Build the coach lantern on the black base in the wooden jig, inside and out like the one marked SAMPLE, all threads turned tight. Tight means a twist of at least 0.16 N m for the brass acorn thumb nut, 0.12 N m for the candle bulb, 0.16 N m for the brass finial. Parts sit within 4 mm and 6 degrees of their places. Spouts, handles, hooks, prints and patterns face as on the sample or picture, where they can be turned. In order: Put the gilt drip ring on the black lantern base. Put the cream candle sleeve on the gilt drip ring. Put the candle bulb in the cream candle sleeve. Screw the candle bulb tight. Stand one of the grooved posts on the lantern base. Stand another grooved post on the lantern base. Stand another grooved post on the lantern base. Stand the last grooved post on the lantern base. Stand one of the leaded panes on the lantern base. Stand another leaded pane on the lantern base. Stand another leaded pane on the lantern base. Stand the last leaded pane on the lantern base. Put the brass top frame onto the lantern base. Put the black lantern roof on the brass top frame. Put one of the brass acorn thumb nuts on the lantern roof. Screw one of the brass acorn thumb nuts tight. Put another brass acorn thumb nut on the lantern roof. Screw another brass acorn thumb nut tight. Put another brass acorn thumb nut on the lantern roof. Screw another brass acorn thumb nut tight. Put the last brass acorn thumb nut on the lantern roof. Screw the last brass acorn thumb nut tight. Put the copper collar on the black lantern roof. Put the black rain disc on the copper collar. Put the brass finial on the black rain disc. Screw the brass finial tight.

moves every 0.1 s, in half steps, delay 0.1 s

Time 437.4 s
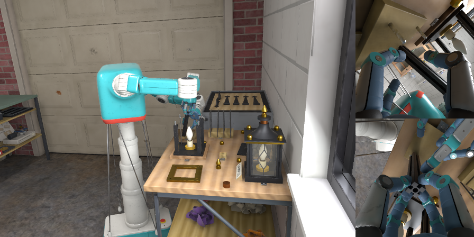C517 R508622657482598510587521456012t500487622i515500623m500513621r489500621e507567581 L512644672467547418593500462058t500527623i526500623m500456623r419500615e467613753

R495502508504472498500t500527480i467500473m499468473
R497502510504472498500
R497502512506470496500e503500512
R499502516506468496500i467500474m499467473r536500469e503498510
R501502516508468497500t499525482i468500475m498466472r537500468
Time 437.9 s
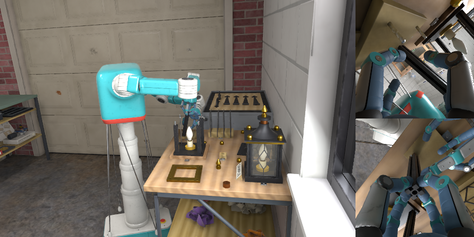C517 R508622659481598509595521479012t500489622i512500622m500515621r486500622e507567583 L512644672467547418593500462058t500527623i526500623m500456623r419500615e467613753

R503502518508472497500t499524482m498465472
R501502514504494498500t499524482i469500476m497464471r538500467
R499502508500516500500i467500471r538500468
R496502504498528502500
R494502500496530504500
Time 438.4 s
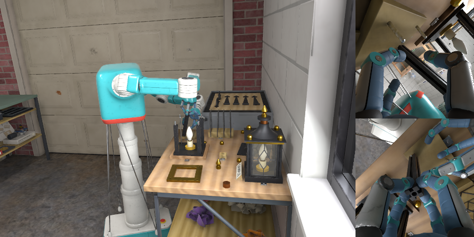C517 R508622659481598509597520486013t500490621i512500621m500516622r485500622e507567583 L511644672467547418593500462058t500527623i526500623m500456623r419500615e467613753

R492500497496532504500r537500469
R490500493494534504500
R489502491494536504500t500525481m500466472r535500471
R487500489494534504500m500469475r534500472
R485500485492536505500
